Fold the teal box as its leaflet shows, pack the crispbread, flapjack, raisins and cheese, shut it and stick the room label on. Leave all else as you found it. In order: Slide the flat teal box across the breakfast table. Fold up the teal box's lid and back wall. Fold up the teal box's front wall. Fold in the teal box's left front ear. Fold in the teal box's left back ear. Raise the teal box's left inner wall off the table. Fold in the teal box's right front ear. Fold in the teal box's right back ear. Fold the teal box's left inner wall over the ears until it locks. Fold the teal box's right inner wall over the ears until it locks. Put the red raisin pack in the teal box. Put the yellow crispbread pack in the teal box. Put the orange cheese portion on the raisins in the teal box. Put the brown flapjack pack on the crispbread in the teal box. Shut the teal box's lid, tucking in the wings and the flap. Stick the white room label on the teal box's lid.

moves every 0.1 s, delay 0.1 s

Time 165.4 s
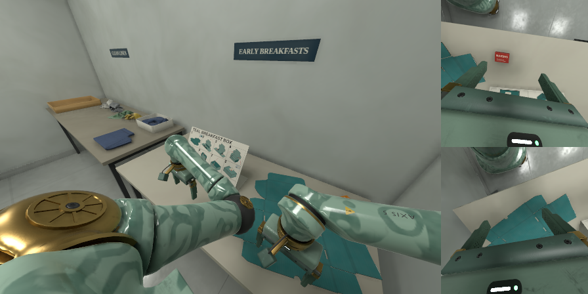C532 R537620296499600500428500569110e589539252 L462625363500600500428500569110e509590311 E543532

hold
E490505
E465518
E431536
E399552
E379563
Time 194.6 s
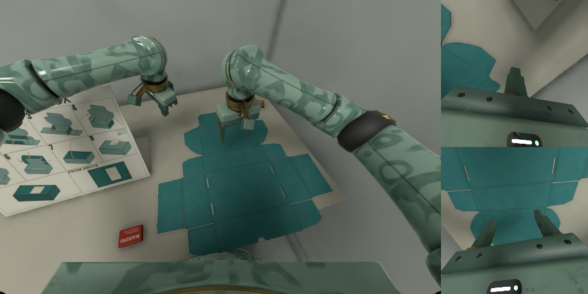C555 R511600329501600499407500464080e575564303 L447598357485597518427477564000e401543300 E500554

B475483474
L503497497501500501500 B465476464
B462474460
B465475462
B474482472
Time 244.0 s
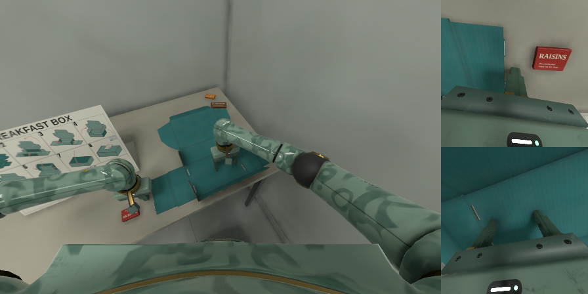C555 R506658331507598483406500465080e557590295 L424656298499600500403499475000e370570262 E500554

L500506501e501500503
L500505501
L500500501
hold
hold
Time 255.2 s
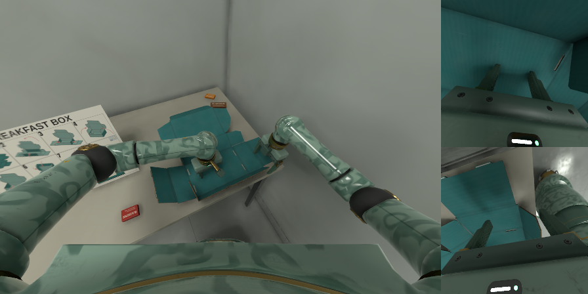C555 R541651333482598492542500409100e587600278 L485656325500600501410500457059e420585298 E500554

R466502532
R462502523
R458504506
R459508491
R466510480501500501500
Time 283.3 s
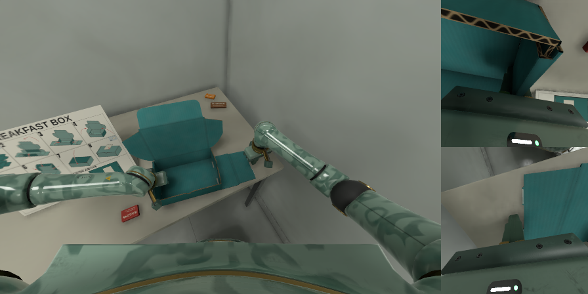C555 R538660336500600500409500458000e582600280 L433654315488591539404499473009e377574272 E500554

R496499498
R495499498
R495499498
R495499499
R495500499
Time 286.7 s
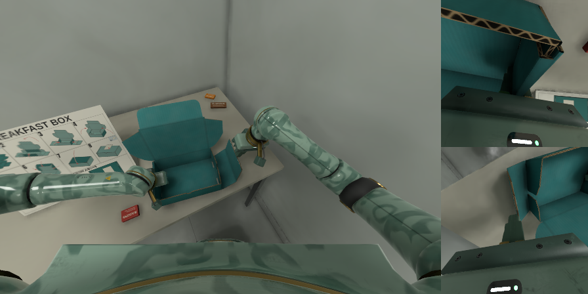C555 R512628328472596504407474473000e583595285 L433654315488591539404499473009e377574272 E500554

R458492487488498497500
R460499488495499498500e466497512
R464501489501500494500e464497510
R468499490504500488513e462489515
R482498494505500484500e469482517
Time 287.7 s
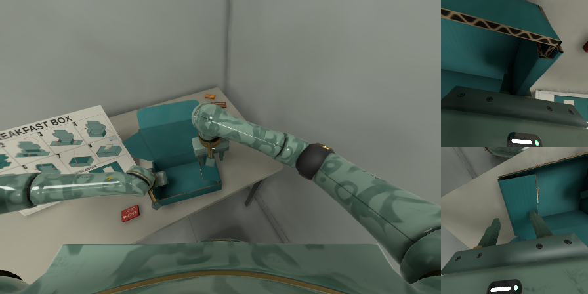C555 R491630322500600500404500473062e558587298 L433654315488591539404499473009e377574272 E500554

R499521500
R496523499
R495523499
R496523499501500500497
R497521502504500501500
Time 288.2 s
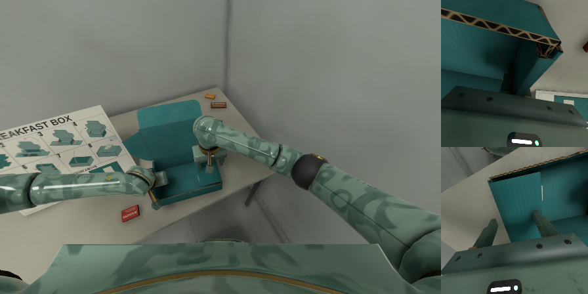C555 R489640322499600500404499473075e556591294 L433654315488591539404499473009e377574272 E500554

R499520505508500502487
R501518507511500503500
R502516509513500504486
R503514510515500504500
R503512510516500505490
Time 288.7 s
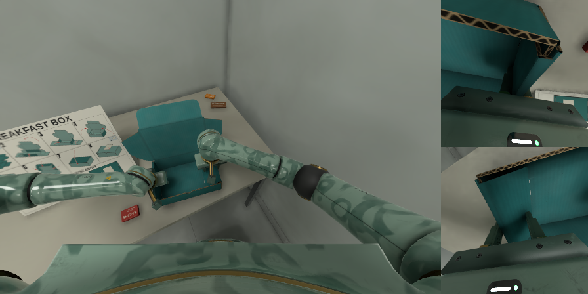C555 R490650325495598519404500473046e559598288 L433654315488591539404499473009e377574272 E500554

R505509510517500505485
R505507509516500505480
R505505506510500504500
R505507504505500502490
R504507503502501499490
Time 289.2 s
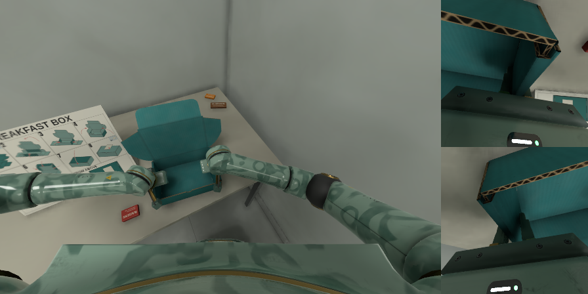C555 R492652329486591539404498472020e567601285 L432654315488591539404499472009e377574272 E500554

R504508503501501498490
R503508503500501497490
R503508503500501497491
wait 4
R503506503
R503505503
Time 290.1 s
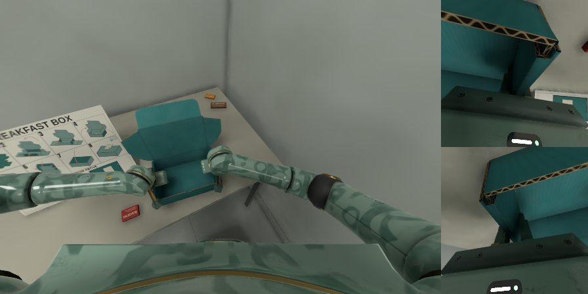C555 R492652329486591539404498472018e568601284 L432654315488591539404499472009e377574272 E500554

R503503502
R503502502
hold
R502502502
hold
hold
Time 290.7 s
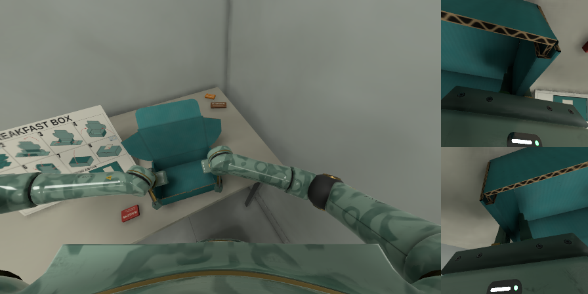C555 R492652329487591539404498472017e568601284 L433654315487591539404499472009e377574272 E500554

R502506502
R502510502
R502511502
hold
hold
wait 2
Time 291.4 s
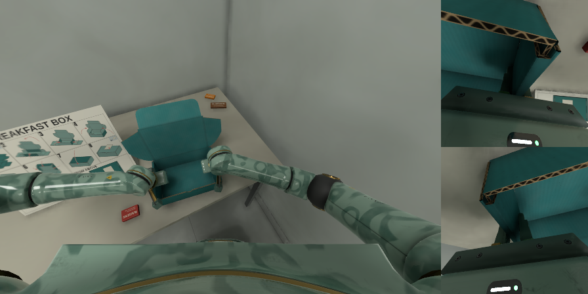C555 R492652329487591539404498472017e567601285 L432654315487591539404499472009e377574272 E500554

hold
R502512502
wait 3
R502512502500501498505
hold
R503513502
hold
R504513502
hold
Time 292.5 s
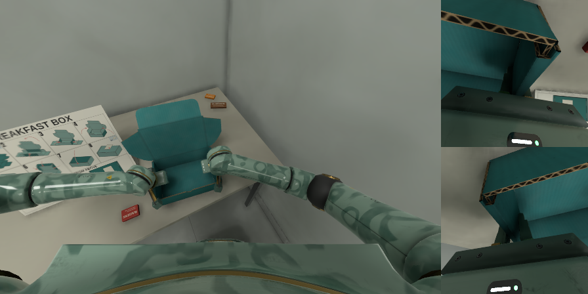C555 R492652329487591539404499472017e567601285 L433654315488591539404499472009e377574272 E500554

hold
R504513502
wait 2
R502504501500500499510
R504507501500500499507
R502503501500501499500
R502499499
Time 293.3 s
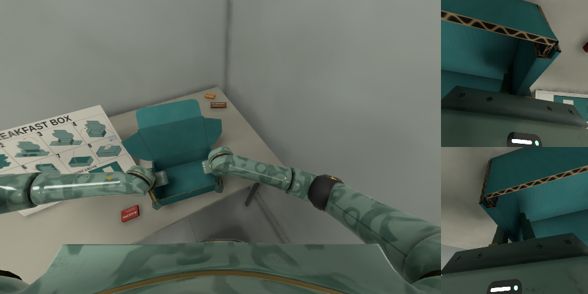C555 R493654329488591539404499472024e568601283 L433654315488591539404499473009e377574272 E500554

R501501499
R501505500
R501509500
R502510500
R502508500500500499475
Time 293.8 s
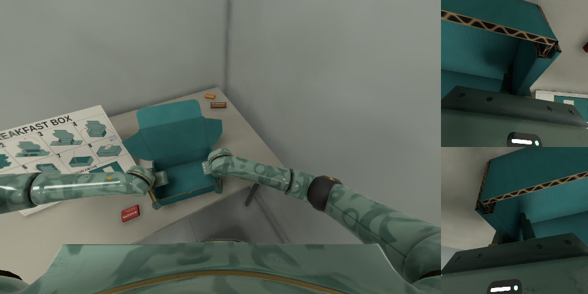C555 R493655329488591539404499473025e567601283 L433654315488591539404499473009e377574272 E500554

hold
hold
hold
hold
hold
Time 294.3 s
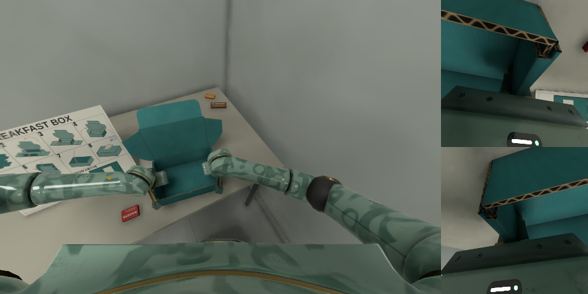C555 R493656329490591540404501473009e567602283 L433654315488591539404499473009e377574272 E500554

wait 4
R500505500
R500508500
R499510500
R500511500
hold
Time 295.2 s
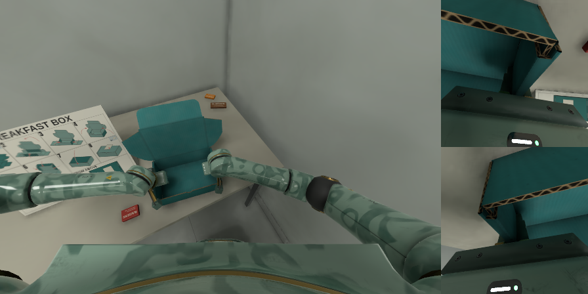C555 R493656329490591540404501472009e567602284 L433654315488591539404499473009e377574272 E500554

R500512500
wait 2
R500512500500500501510
R500512500500500501504
R501511500
hold
R502508501501501501500
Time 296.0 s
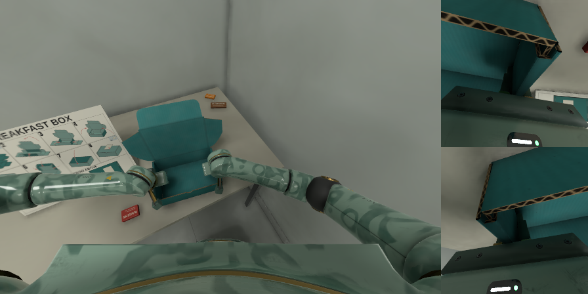C555 R493657329489592538404500472013e567602283 L433654315488591539404499473009e377574272 E500554

R503510502
R503511502
hold
hold
R503507501502500501517 L500500500500501500521
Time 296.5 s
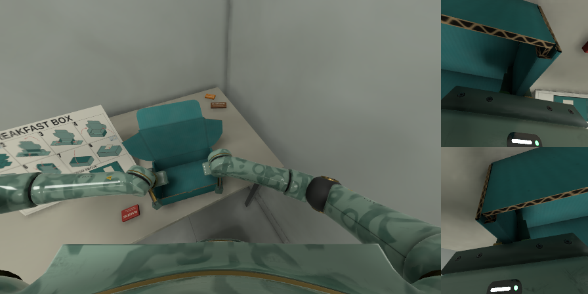C555 R493657329489592538404500473013e567602283 L433654315488591539404499473009e377574272 E500554

R503500499 L500496500
R504484496 L501478497498504500500
R504466493 L503457493496506499500
R503453491 L504446490494508499500
R503452489e504493506 L506446491494508499540
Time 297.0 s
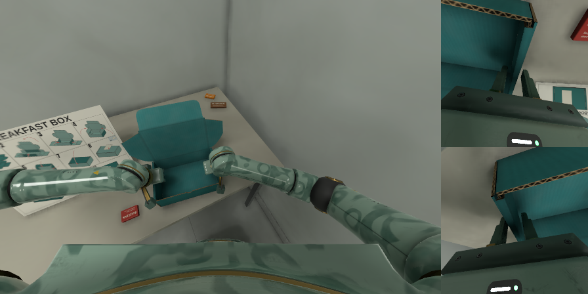C555 R495646326489591539404500473030e569601283 L434639312492593535402499480030e372567270 E500554

R507454488e505493507 L519454497494508499540
R512457487e507494506 L533462503494508499525
R520462484 L544468508494508499500
R526466481 L547472510494508499500e533490545
R530468478 L549473511494508499500e539486546
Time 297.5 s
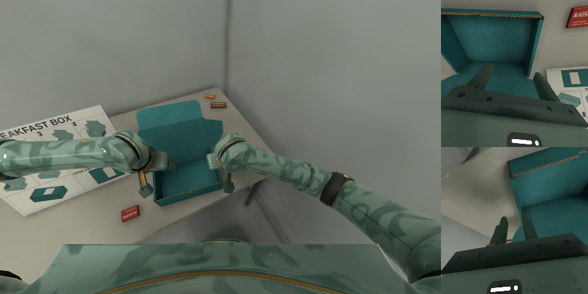C555 R501626320488591540404499473030e573599285 L448621313498596527400500493085e377561279 E500554

R529471479 L546475510494507499500e538487540
R519482487 L529485506e524494523
L512494502499502500500
hold
hold
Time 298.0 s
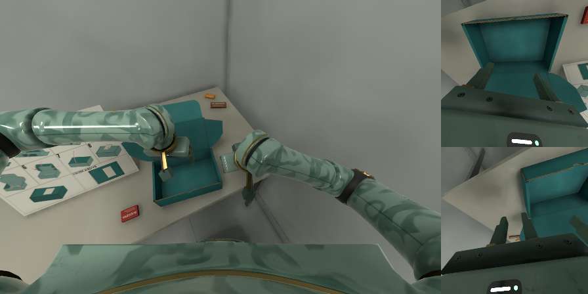C555 R510616313488591540404499473030e582595285 L463613316500598521400500501085e391556295 E500554

L500500500
B499503500
B498507500
B497513499
B495519499
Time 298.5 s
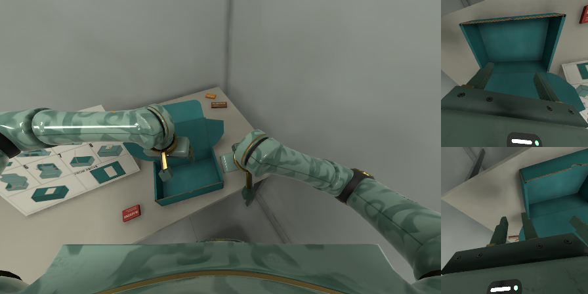C555 R510616313488591539404499473030e582595285 L463613316500598521400500501085e391556295 E500554

B493524499
B492529498
B491534498
B490538498
B489542498
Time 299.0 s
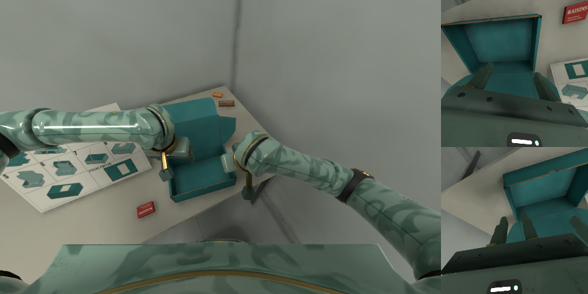C555 R510616313488591539404499473030e582595285 L463613316500598521400500501085e391557295 E500554

B488545497
B487549497
B486550497
B486552497
B486554497
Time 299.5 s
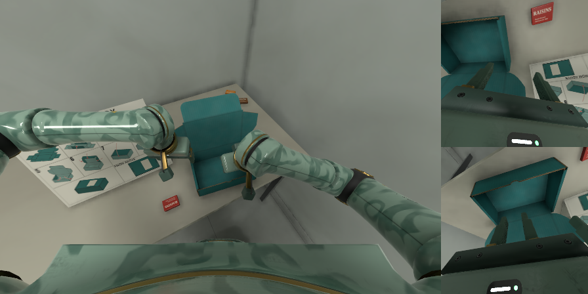C555 R510616313488591539404499473030e585595286 L463613316500598521400500501085e393557296 E500554

B486554497
B485554497
B486553497
B486553497
B487550497
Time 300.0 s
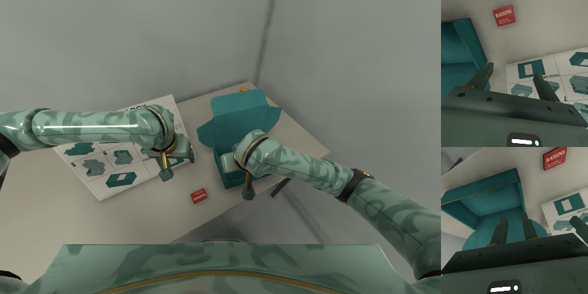C555 R510616313488591540404499473030e585595286 L463613316500598521400500501085e393557296 E500555

B487548497
B488545497
B489541498
B490537498
B491533498
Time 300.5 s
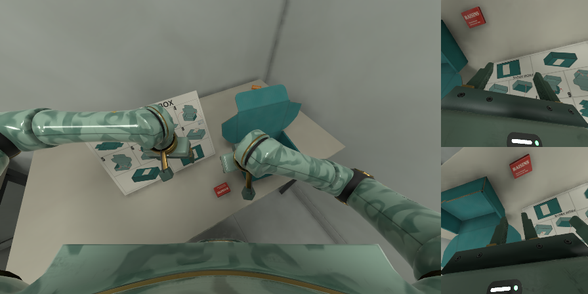C555 R510616313488591539404500473030e584595286 L463613316500598521400500501085e393557296 E500554

B492528498
B493524499
B495518499
B497513499
B498507500
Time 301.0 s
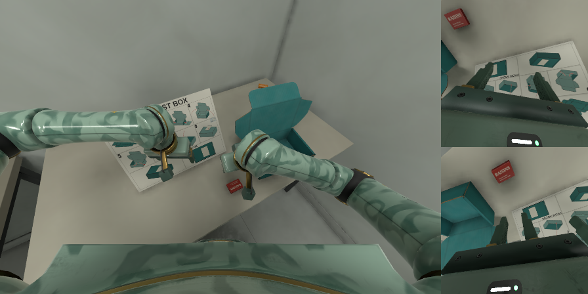C555 R510616313488591540404500473030e582595285 L463613316500598521400500501085e391557295 E500555

hold
hold
hold
hold
hold
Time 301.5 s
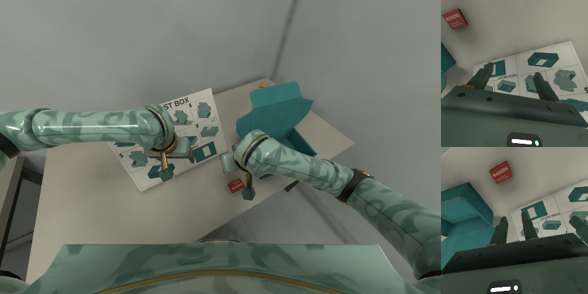C555 R510616313488591539404499473030e582595285 L463613316500598521400500501085e391557295 E500554

hold
hold
R500502500e503496505 L500502500
R500509499e508493515 L500509500e500501504
R500518500e510494522 L500519500e500504508
R500525500499500500500e509498523 L500524500499500500500e500510509
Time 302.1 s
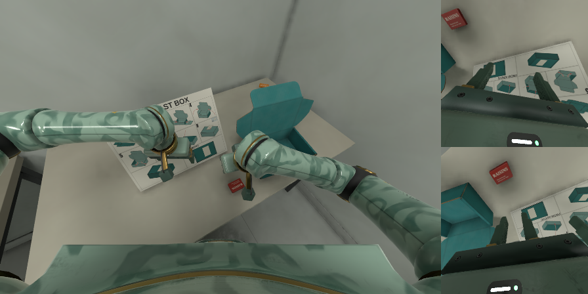C555 R510617313488591540404500473030e585591289 L463614316500598521400500501085e391555296 E500554

R500527500e508501521 L500526500e500514509
R500524499e506501520 L500523500e501513509
R500518498e504499521 L500518499e501510509
R500509499e502492519 L501509499501500500500e500503507
Re501489512 L500502499e501498504
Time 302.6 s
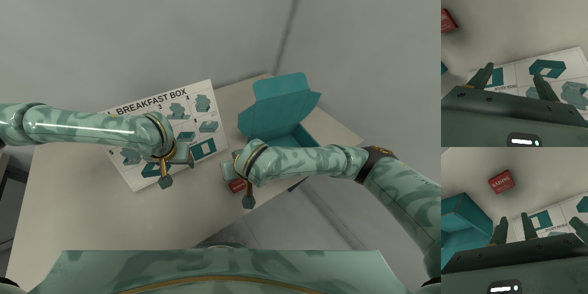C555 R510617308489591540404500473030e587579295 L463614311500598520400500501085e391549296 E500555

Le500496501
R500500498500499500500
R500500499
R500500500500500500540
R505505495496497499540 L496487504501502499500
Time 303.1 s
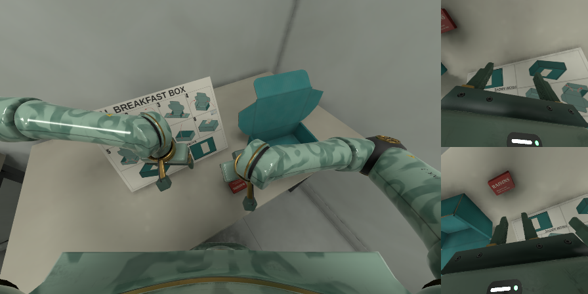C555 R510616308488591540404500472030e587576296 L463613311500598521400500501085e391547296 E500554

R514514488491492496540 L488468511502505499500
R521521483488488494522 L482453517503506499500
R523523482487488494500 L481450518503507499500
R518517486490491496500 L481450518503507499500
R509508493495496498500 L481450518502507499500
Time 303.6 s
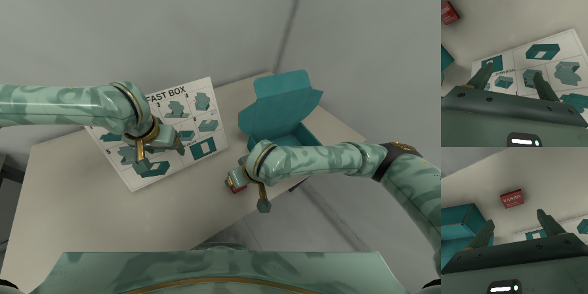C555 R518625301490597521409500458091e596578290 L456594318504597525401501511085e381536288 E500554

L481450518503507499500
L481451518503506498500
L479451518503506498500
L478451519503507499500
L471459517503507499500
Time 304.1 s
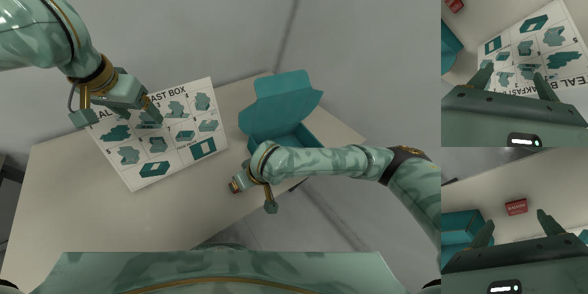C555 R520626300491598519410500456091e597578290 L447571326510595528402504522085e376529280 E500554

L461469514503508499500
L451483510503507499500
L447493507504507499500
L445499506504506499500
L445500506503506499500
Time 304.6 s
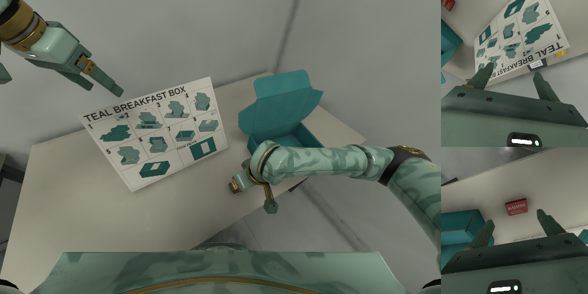C555 R520626300491598519410500456091e597578290 L423557333517593532407504536085e366532264 E500554

L445500506503507499500
L445500506503507499500
L445500506503506499500
L446500505503506500500
L446500505503506500500
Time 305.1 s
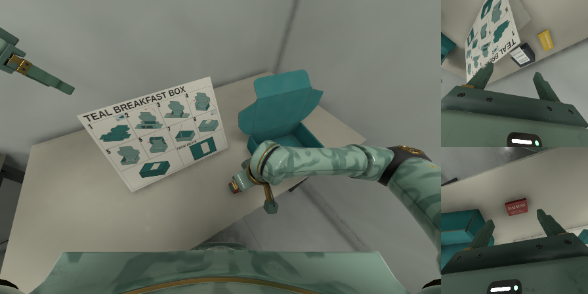C555 R520626300491598519410500456091e597578290 L397557336523591534412505547085e362536254 E500554

L445500506503507499500
L444500506503507499500
L445501506504507499500
L452511506504507499500
L460526505504507499500
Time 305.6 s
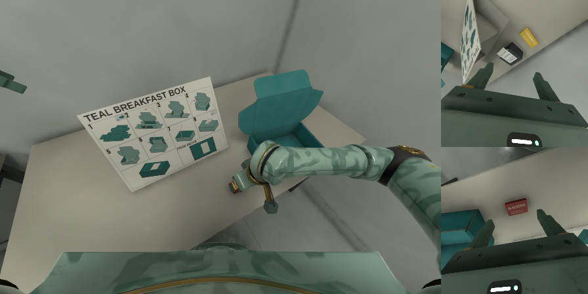C555 R520626300491598519410500456091e597578290 L365557340531588536419505559085e362537254 E500554

L475540503503507500500
L488550501503507500500
L498554500503507499500
L501555500503506499500
L501556500503506499500
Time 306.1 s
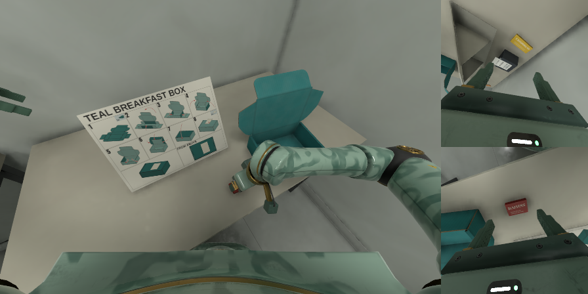C555 R520626300491598519410500456091e597578290 L356578341537585536427503569085e362542254 E500554

L501556500503507499500e502510502
L501557500503507499500
L501556500503507499500
L501543499502505499500
L501520500
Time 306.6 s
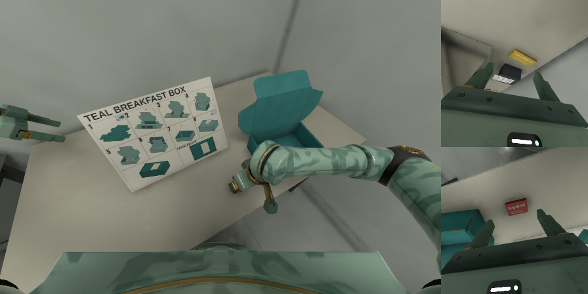C555 R520626300491598519410500456091e597578290 L356607341544583535436501577085e363549257 E500554

L500503500501500500500
hold
hold
L502501501500499500509
L507503506500492500500
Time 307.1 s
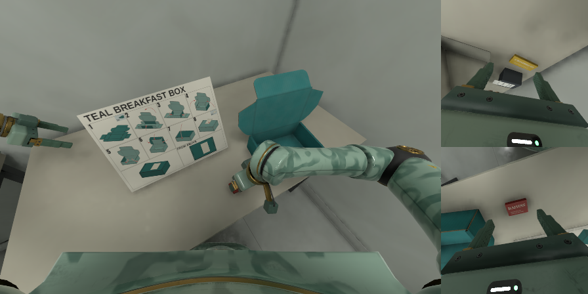C555 R520626300491598519410500456091e597578290 L356612341545582536438500578085e364551258 E500554

L512506512500484500500
L514508516500480500500
L515508517501480500500
L515508517501480500500
L515508516501480500500
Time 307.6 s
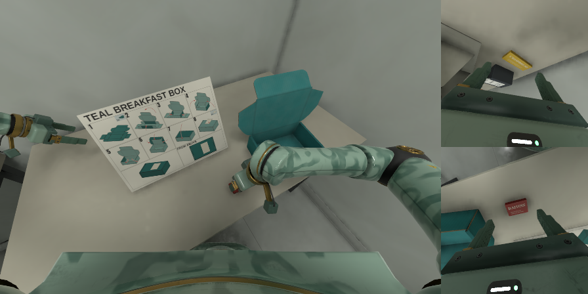C555 R520626300491598519410500456091e597578290 L363616348533582547418500557094e363550254 E500554

L515508516500479500500
L515508516500479500500
L515508517501480500500
L515509516501480500500
L515509516500480500500e506500517
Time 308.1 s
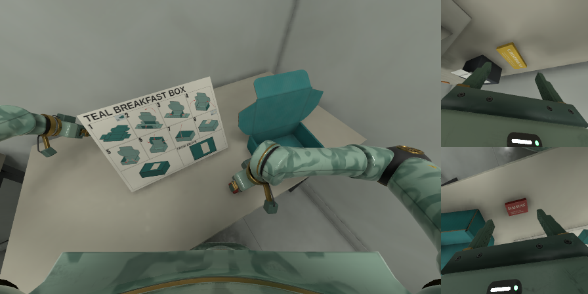C555 R520626300491598519410500456091e597578290 L370621357514581556403500524094e364551258 E500554

L514507515500481500500
L508503510501487500500
L503502503
hold
hold
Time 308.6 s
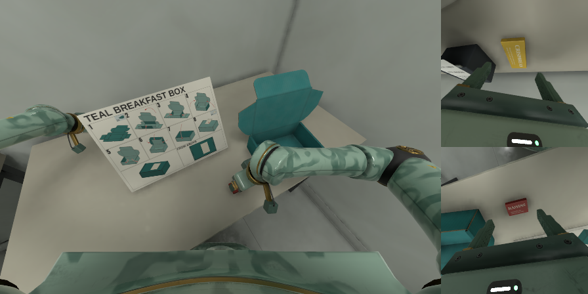C555 R519626300491598519410500456091e597578290 L375624362501581559400500502094e366551263 E500554

R495517505500499500500 L498514511
R491532509500498500500 L496528522
R491535509 L497533523
R495527506500499500500 L498526517
R497522503 L499521511
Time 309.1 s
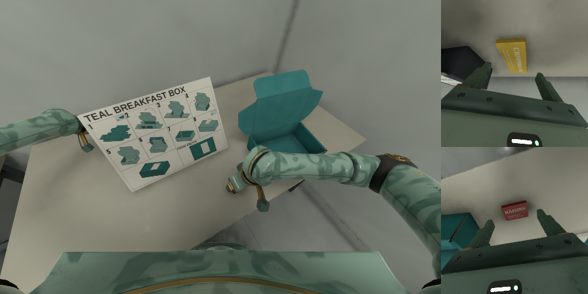C555 R517637303491598518411500455091e594585287 L374634369501581558400500502094e372558272 E500554

R498518502 L499518508
R499511501 L499511505
hold
hold
R500500500500500501463 L501499499500500500460
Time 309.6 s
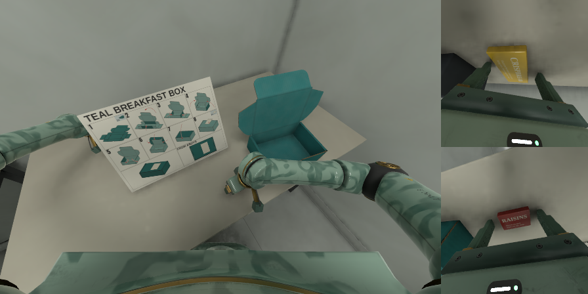C555 R516644304491598518411500454091e593587285 L374640372501581558400500502094e375562276 E500554

L501500500500500500460
L500500500500500500470
hold
hold
L500500499500500500495
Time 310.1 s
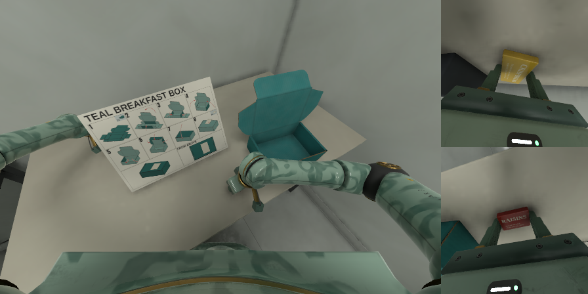C555 R516644304490598518411500454059e593587285 L374640372501581559400500502053e375562276 E500554

hold
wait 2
R501477500500503500500 L499480499494500500500
R503455501500506500500 L498462496489500500500
R510446508500508500500 L495456484485500500500
R518452516500508499500 L492466469484500500500
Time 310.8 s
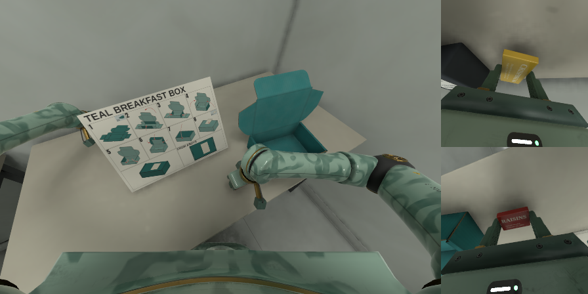C555 R517632305491598519409499459059e594583288 L373630371501586550400500502053e374558275 E500554

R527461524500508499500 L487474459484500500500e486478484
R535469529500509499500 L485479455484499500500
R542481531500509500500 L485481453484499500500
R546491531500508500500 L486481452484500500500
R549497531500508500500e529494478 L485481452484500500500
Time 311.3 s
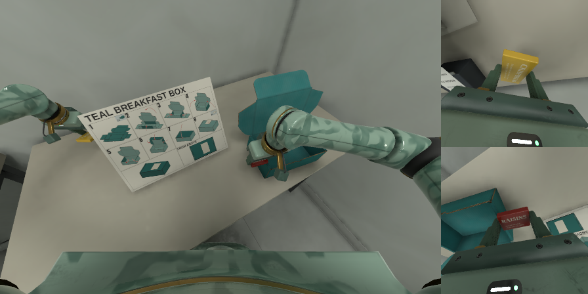C555 R536616320494598520403500475059e608568287 L365618347500597523400500501053e366547264 E500554

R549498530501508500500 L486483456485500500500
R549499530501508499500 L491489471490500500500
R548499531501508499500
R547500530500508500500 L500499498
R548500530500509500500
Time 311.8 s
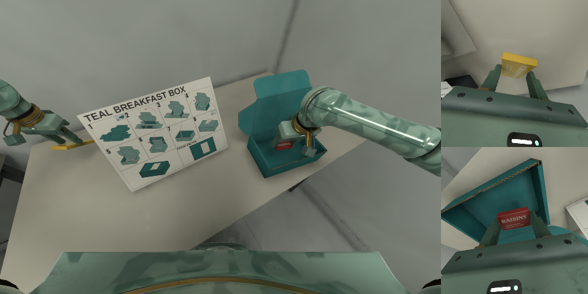C555 R562616335497598520401500489059e618564278 L361613335500600509400500501048e364544259 E500554

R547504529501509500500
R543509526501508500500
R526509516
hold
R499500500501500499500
